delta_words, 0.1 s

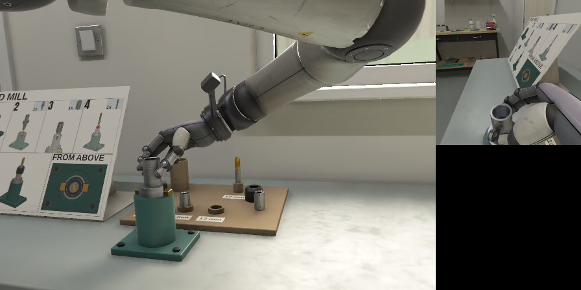R -112 130 561, -54 64 -54, -71 0 71, 27, tips 12 18 105, 20 56 105, 5 57 105, -8 36 47. Base. Camera 1051, -1 17 99, 100 4 0

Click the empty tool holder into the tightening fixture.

R right 6 up 18 away 6 tipaway 0 open 14t501493500i500509500m500509500r500499504 B500500500
